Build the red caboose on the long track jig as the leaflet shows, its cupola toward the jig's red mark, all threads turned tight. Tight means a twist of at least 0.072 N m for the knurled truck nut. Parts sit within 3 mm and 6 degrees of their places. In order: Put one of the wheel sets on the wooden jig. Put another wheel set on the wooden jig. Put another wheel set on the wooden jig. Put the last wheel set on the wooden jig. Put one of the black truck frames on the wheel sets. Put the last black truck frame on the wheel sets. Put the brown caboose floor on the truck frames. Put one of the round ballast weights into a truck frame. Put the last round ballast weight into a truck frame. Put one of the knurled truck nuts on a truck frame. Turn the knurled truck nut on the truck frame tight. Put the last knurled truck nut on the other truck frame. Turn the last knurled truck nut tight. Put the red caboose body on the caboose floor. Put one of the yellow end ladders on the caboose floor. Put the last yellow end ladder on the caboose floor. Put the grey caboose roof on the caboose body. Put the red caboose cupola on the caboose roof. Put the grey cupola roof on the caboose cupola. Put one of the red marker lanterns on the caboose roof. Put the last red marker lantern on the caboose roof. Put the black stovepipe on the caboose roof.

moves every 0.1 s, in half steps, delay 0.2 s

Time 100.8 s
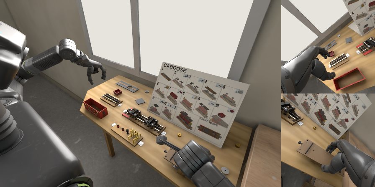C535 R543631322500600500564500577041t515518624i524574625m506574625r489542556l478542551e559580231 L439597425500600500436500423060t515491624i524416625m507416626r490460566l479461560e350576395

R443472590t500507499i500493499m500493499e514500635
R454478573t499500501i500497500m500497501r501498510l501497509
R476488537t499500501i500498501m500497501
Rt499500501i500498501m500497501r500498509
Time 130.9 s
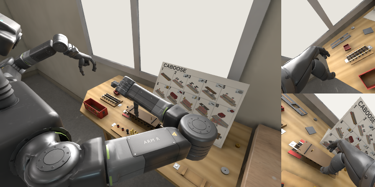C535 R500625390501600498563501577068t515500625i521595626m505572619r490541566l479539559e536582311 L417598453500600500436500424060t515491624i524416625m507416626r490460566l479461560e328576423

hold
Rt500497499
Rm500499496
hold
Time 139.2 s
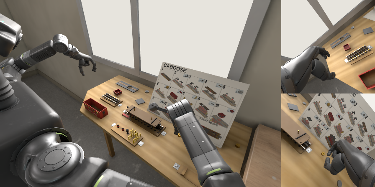C535 R539626356500600500547500588000t517536606i519553608m506543574r490540566l479539560e536578255 L418597453500600500436500424060t515491624i524416625m507416626r490460566l479461560e328576423

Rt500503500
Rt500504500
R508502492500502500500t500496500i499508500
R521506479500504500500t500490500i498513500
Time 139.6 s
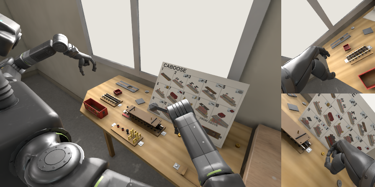C535 R540627356499600500547500588000t517539607i519552608m506543574r490540566l479539560e536578255 L418597453500600500436500424060t515491624i524416625m507416626r490460566l479461560e328576423

R538514460500508500500t500484499i498517499
R553520443500512500500t499486499i498516499
R564524432500514500500t499489501
R568526430500516498500t499494500
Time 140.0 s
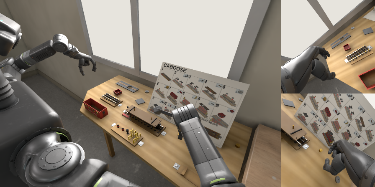C535 R546629349499600500552500586016t517525606i517569608m506543574r490540566l479539560e534578249 L418597453500600500436500424060t515491624i524416625m507416626r490460566l479461560e328576423

R566526430500516498500
R566524432500516500500
R559522440500512500500
R543516453500510498500
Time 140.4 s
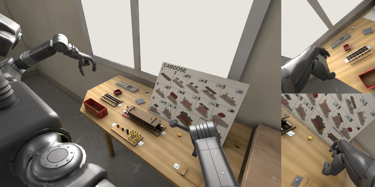C535 R560635334500600500561500579024t516520606i517574607m506543574r490540566l479539560e528576239 L418597453500600500436500424060t515491624i524416625m507416626r490460566l479461560e328576423

R528514470
R513510487
R502508500
R498504502500502500500
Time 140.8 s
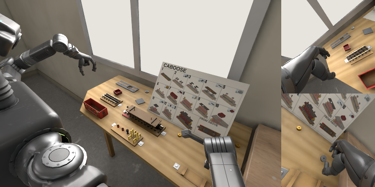C535 R567638328500600500564500577024t516520606i517574607m506543574r490540566l479539560e526575235 L418597453500600500436500424060t515491624i524416625m507416626r490460566l479461560e328576423

hold
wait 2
R500498500
hold
hold
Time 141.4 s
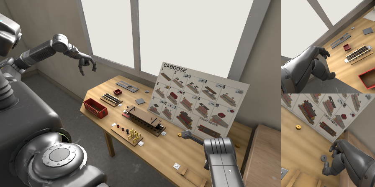C535 R567639328500600500565500576024t516520606i517574607m506543574r490540566l479539560e526576236 L418597453500600500436500424060t515491624i524416625m507416626r490460566l479461560e328576423

R500512500
R502528500
R502536500
R502536500t500502500i500498500
R498528500t500504500i500495500
R498516500
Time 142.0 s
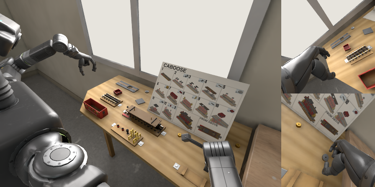C535 R567644328500600500565500576024t516520606i517574607m506543574r490540566l479539560e527577237 L418597453500600500436500424060t515491624i524416625m507416626r490460566l479461560e328576423

Rt501503500i501495500
R500500500t501503500i501495500
hold
Rt500502500i500495500
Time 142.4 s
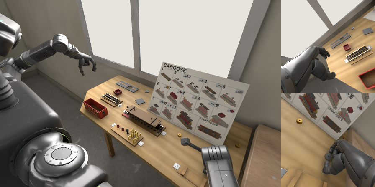C535 R567648328500600500565500576017t517524606i517568607m506543574r490540566l479539560e527577237 L418597453500600500436500424060t515491624i524416625m507416626r490460566l479461560e328576423

Rt500499500i499500500
Rt500501499i500498499m500500499r500500499l500500499
Rt500503499i500497499m500500497r500500497l500500497
Rt500503499
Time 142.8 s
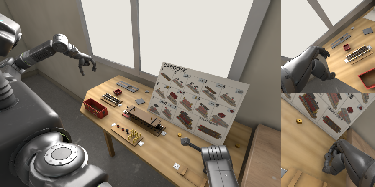C535 R567648328500600500565500576015t517524606i517566608m506543574r490540566l479539560e527577237 L418597453500600500436500424060t515491624i524416625m507416626r490460566l479461560e328576423

Rt500503500i500496499m500500497r500500497
Ri501495499m500500497r500500497l501501498
Rt500503499m500500497l501501498
Rm500500497r500500497l501501498
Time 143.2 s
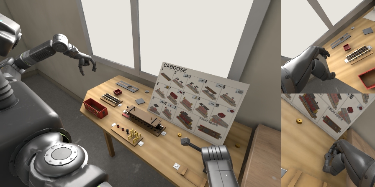C535 R567648328500600500565500576013t517526606i517565608m506543571r490540563l479539557e527577237 L418597453500600500436500424060t515491624i524416625m507416626r490460566l479461560e328576423

Rm500500497r500500497l500500498
hold
Rm500500497r500501498l500500498
hold
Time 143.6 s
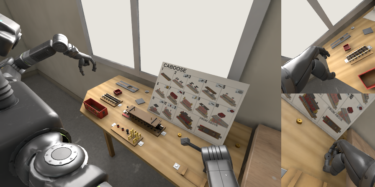C535 R567648328500600500565499576012t517527606i518565608m506543567r490540560l479540554e527577237 L418597453500600500436500424060t515491624i524416625m507416626r490460566l479461560e328576423

hold
hold
Rm500501500r500501499l500501499
R500500500
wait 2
R500492500
R500486500
R500480502
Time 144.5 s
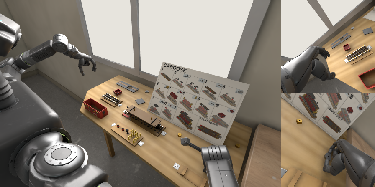C535 R567648328500600500565500576012t517527606i518565608m506544565r490542557l478541552e527577237 L418597453500600500436500424060t515491624i524416625m507416626r490460566l479461560e328576423

R500478502
R500472500
R496466504
R473464526
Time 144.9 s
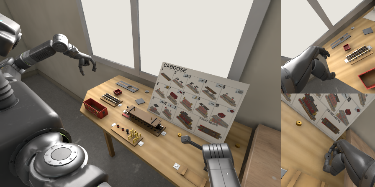C535 R567645328500600500565500576012t517527607i518565608m506544565r490542557l478541552e527576237 L418597453500600500436500424060t515491624i524416625m507416626r490460566l479461560e328576423

R449466549500498502500
R428466568
R419464579e531506552
R415464581
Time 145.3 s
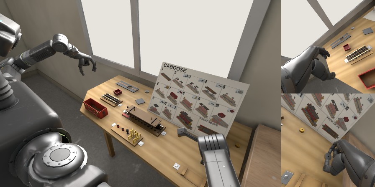C535 R560637334500600501564500577012t517527607i518565608m506544565r490542557l478541552e529577240 L418597453500600500436500424060t515491624i524416625m507416626r490460566l479461560e328576423

R415462581
R415466579
R415466581
R415470581
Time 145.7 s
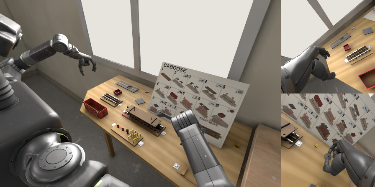C535 R543630351500600500564500577012t517527607i518565608m506544565r490542557l478541552e536579255 L418597453500600500436500424060t515491624i524416625m507416626r490460566l479461560e328576423

R413472583500500502500e521502619
R413478583e513498623
R417484579e503498624
R430500562e496506600
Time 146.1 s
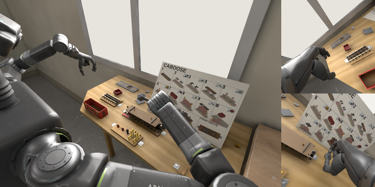C535 R527625366499600500564500577012t517527607i518565608m506544565r490542557l478541552e540580272 L418597453500600500436500424060t515491624i524416625m507416626r490460566l479461560e328576423

R449514545e492512573
R475522522e494514536
R492522504e497512512
R500516496
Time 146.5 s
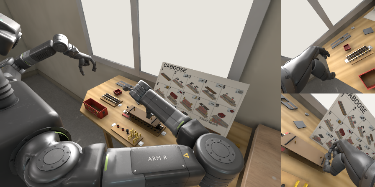C535 R512625381499600500564501577012t517527607i518565608m506544565r490542557l478541552e540581295 L417598454500600500436500424060t515491624i524416625m507416626r490460566l479461560e328576423

R500508498
hold
R500500498
hold
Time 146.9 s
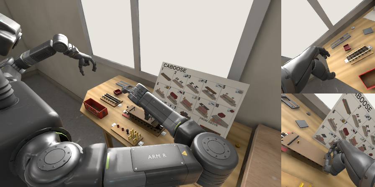C535 R512628381499600500564501577012t517527607i518565608m506544565r490542557l478541552e540582295 L418597453500600500436500424060t515491624i524416625m507416626r490460566l479461560e328576423

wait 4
R502496496
hold
hold
hold
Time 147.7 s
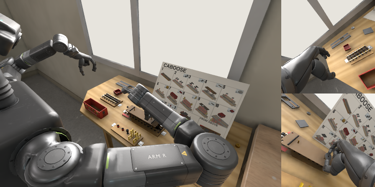C535 R512628381499600500564501577012t517527607i518565608m506544565r490542557l478541552e540583294 L418598453500600500436500424060t515491624i524416625m507416626r490460566l479461560e328576423

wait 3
R500502498502500500500
R500504496
R500508496502500500500
R500508498
R500508498
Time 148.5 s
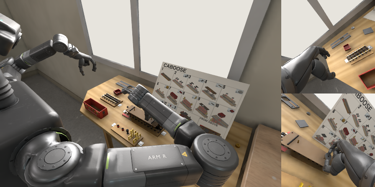C535 R512629380499600501564500577012t517527607i518565608m506544565r490542557l478541552e540583294 L418598453500600500436500424060t515491624i524416625m507416626r490460566l479461560e328576423

R500506498
R500504498
R500502498
hold
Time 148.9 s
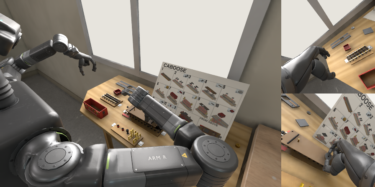C535 R512631380499600501564500577012t517527607i518565608m506544565r490542557l478541552e540584293 L418597453500600500436500424060t515491624i524416625m507416626r490460566l479461560e328576423

hold
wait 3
R500502498
R500508498
R500510498
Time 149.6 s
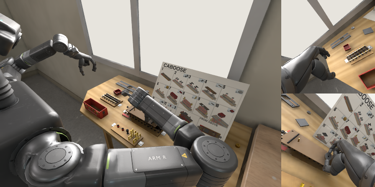C535 R512631380499600501564500577012t517527607i518565608m506544565r490542557l478541552e540584293 L418597453500600500436500424060t515491624i524416625m507416626r490460566l479461560e328576423

R500510498
R500508498
R502506498
R502502498
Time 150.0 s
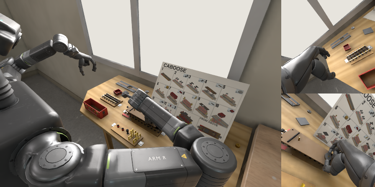C535 R512634380499600501564500577012t517527607i518565608m506544565r490542557l478541552e540586293 L418598453500600500436500424060t515491624i524416625m507416626r490460566l479461560e328576423

Rt500501500i500496498r500501500
R500500498i500498499r500501500
Rt500499500i500501500r500499500
Ri500501500r500499500
